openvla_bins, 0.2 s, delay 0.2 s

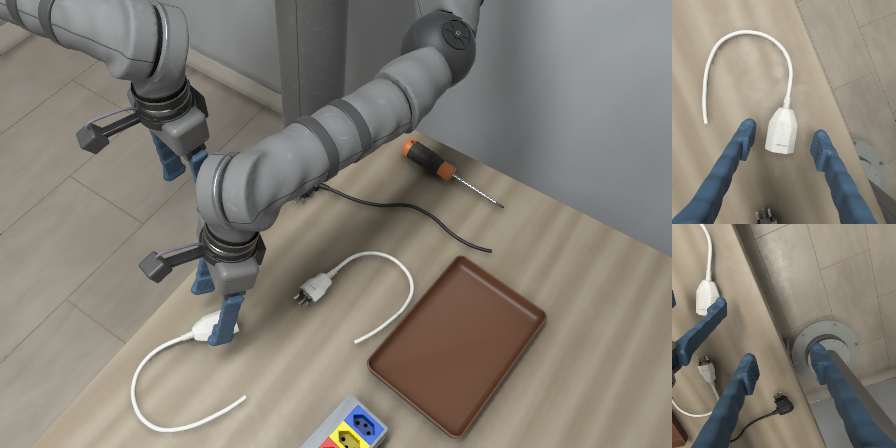R -203 -55 828, -2 54 84, -70 -61 37, 62. L -171 118 821, -28 62 74, -40 -77 50, 67. Camera 819, 2 -55 -84

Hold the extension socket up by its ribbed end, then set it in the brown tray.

128 128 128 128 128 128 128 127 133 134 128 128 128 138
